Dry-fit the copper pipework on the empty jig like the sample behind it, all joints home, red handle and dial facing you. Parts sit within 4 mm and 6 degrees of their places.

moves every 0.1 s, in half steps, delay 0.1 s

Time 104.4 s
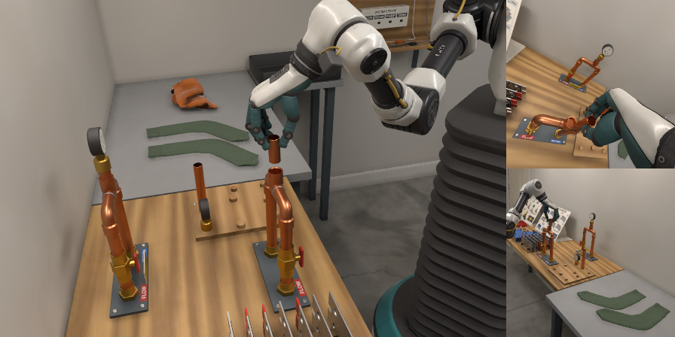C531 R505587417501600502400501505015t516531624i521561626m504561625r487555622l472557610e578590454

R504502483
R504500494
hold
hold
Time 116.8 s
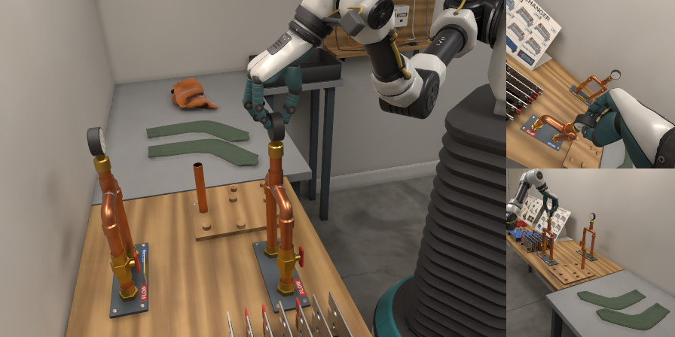C531 R505574413500600505403501475016t515530624i521561626m504561625r487556622l472558609e575580452

R503510503
R503510503498500501500
R503508501
R503506501
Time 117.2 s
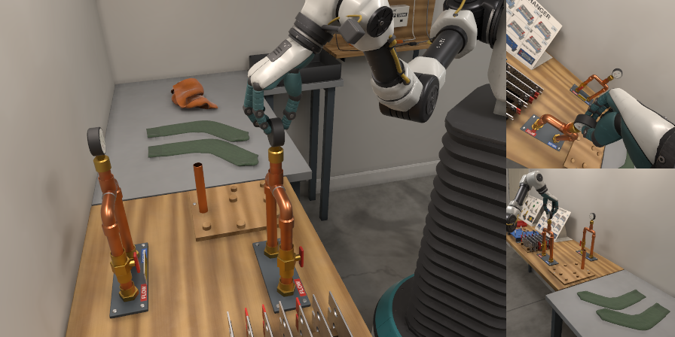C531 R505577414500600504403501475016t515530624i521561626m504561625r487556622l472558609e575582453

R505506502498500501500
R505504502
hold
hold
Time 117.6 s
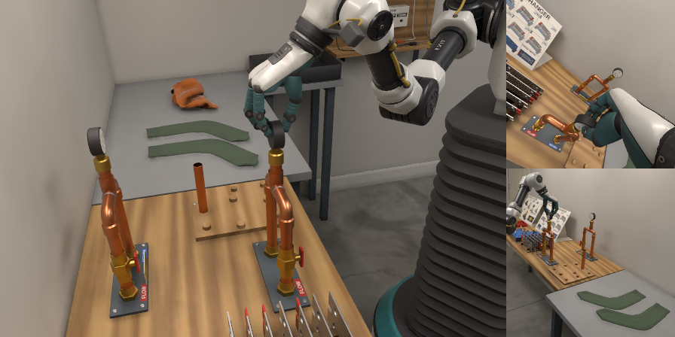C531 R506578414499600503403500475016t515530624i521561626m504561625r487556622l472558609e576584453

Rt500508498i500495498
Rt500504499i500498499m500499499
Rt500499500i500501500m500501500r500501500
Rt500497500i500503500m500503500r500503500l500503500
Rt500496500i500505500m500505500r500505500l500505500
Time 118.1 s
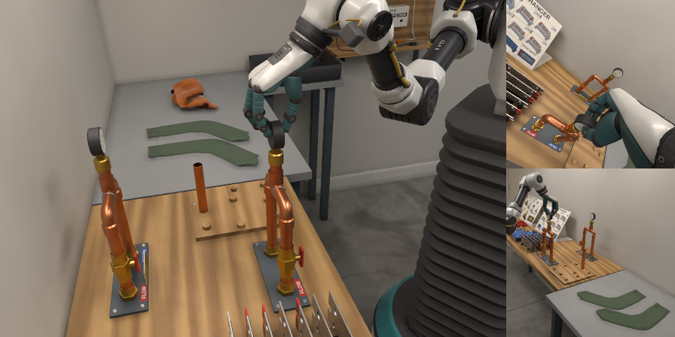C531 R505578414499600503403500475018t515529624i521562626m503562625r487556622l472558609e576584453

Rt500492500i500509500m500508500r500512500l500512500
Rt500496500i500507500r501510500l501510500
Rr500509500l500509500
Rr500505500l500505500
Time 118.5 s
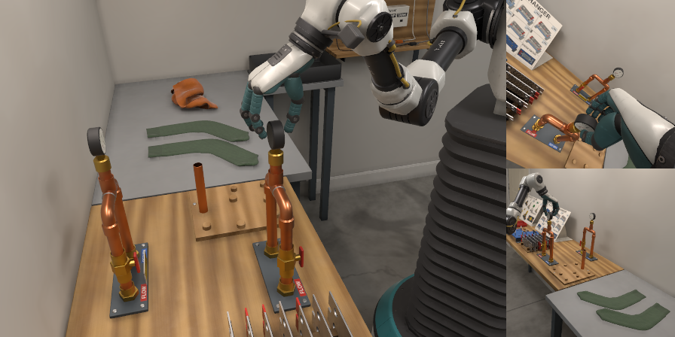C531 R505579414499600503403500475033t515523624i521570625m503570625r488568622l472569609e576584453

R502488499
R502474499t500499500i500501500m501501500l500502500
R504458498
R505450496t500498500i500502500m500502500r500502500l500502500
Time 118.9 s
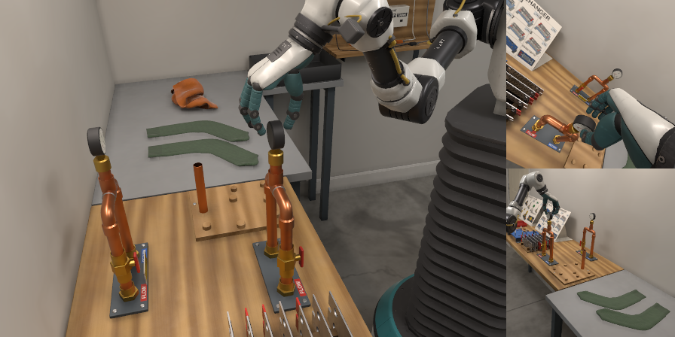C531 R505576414499600503403500475034t515523624i521571625m504571625r487572622l472574609e575583453

R509452476t500498500i500502500m500503500l500502500
R516460450t500498500i500502500r500502500l500502500
R522472423t500494500i500505500m500505500r500505500l500505500
R522482410t500497500i500502500m500502500r500502500l500502500
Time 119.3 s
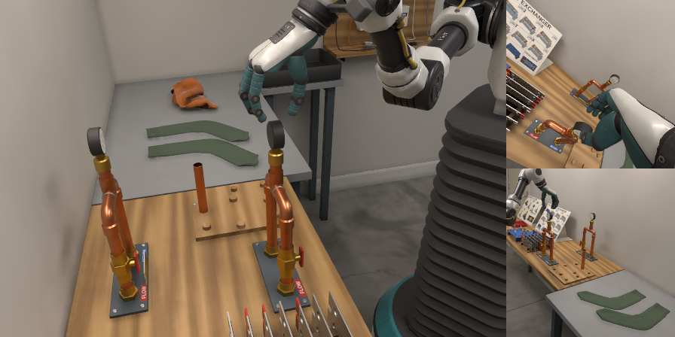C531 R507568408499600503403500475038t515521624i521574626m504574625r487574622l472576609e576574450

R523488406t500492500i500507500m500507500r500508500l501506500
R524492407t501498500i500502500m500502500r500502500l500502500
R520494424t501494500i500506500m500506500r500507500l500506500
R517496447i500504500m500504500l500504500
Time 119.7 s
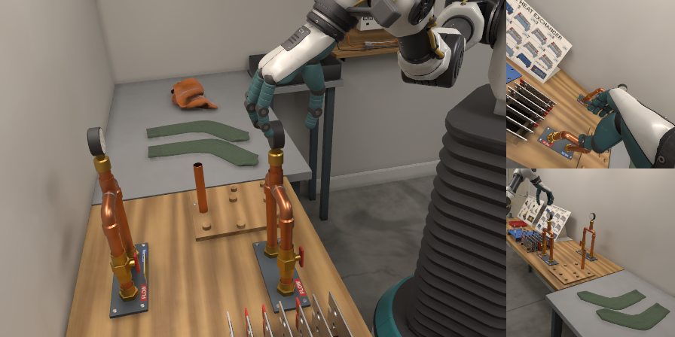C531 R510567390500600504403501475050t515514624i521579626m504579625r487580622l472581609e581561445

R512496471t500496500l500504500
R506496489
hold
hold
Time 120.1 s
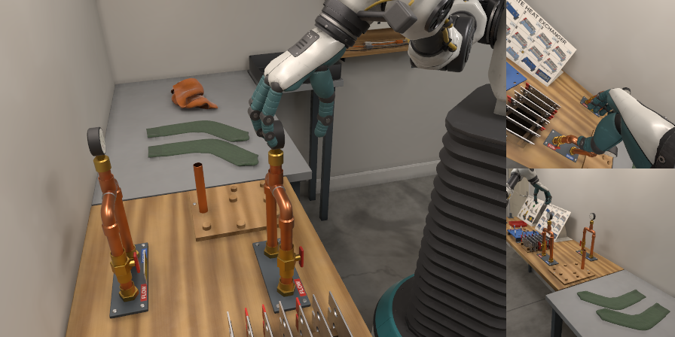C531 R512567384499600504403500475058t515510624i521583626m504583625r487584622l472586609e583553443

hold
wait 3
R505496502
hold
hold
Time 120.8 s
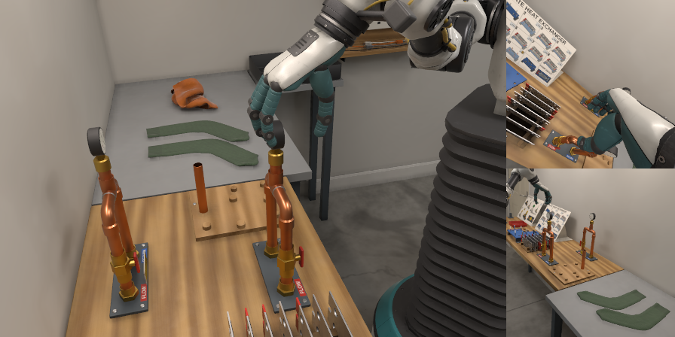C531 R512567384499600503403500475058t515510624i521583626m504583625r487584622l472586609e583554443

R504498500
hold
hold
hold
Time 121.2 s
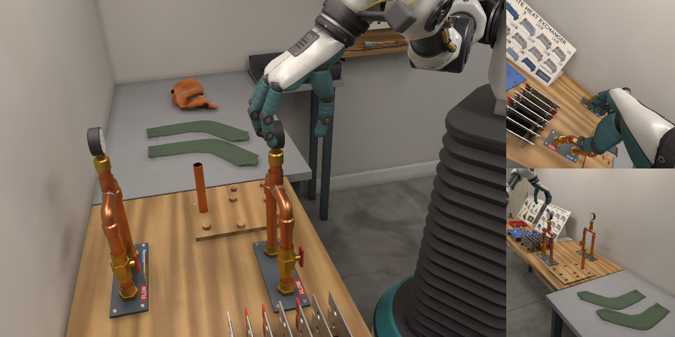C531 R512567384499600503403500475058t515510624i521583626m504583625r487584622l472586609e583554443

hold
hold
hold
hold
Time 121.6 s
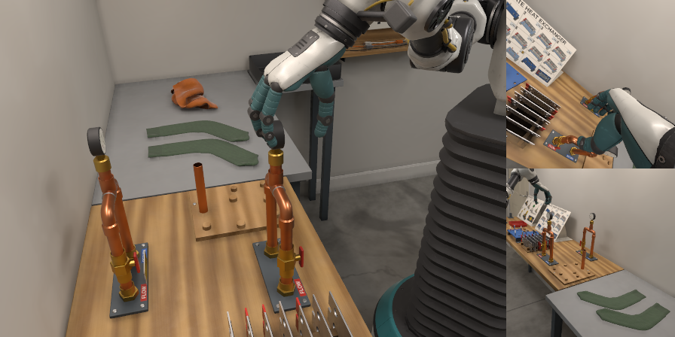C531 R512567384499600503403500475058t515510624i521583626m504583625r487584622l472586609e583554443

done
